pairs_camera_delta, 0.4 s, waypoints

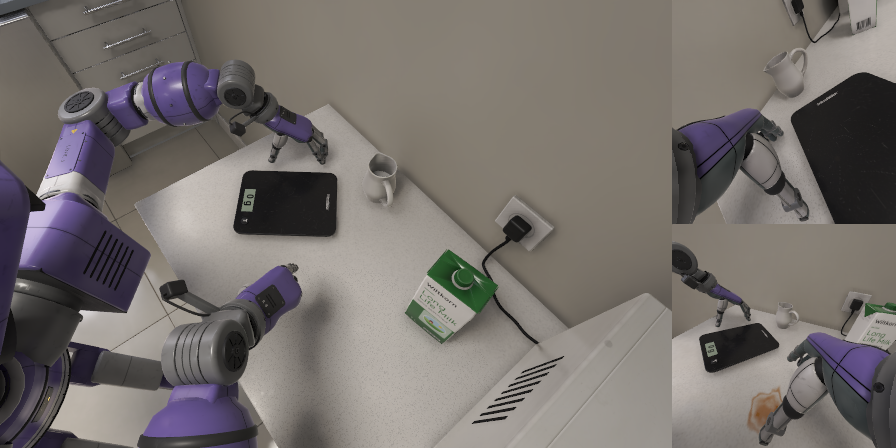R -118 107 621, -27 17 95, 79 -51 32, 72, tips 15 -12 123, 15 106 123, 6 44 75, -10 40 66. L -91 -154 875, -3 52 86, -100 1 -4, 96, tips 15 12 123, 21 -106 124, 4 -106 125, -13 -107 122. Camera 706, 2 -51 -86

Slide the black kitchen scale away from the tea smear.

R: position x=+0 y=+0 z=+0 grip=+1 thumb thumb_x=+0 thumb_y=+0 thumb_z=+0 index index_x=+0 index_y=+0 index_z=+0 middle middle_x=+0 middle_y=-1 middle_z=+0 ring ring_x=+0 ring_y=+0 ring_z=+0 | L: position x=-3 y=+27 z=+2 rotation rx=+0.0 ry=+0.1 rz=-0.1
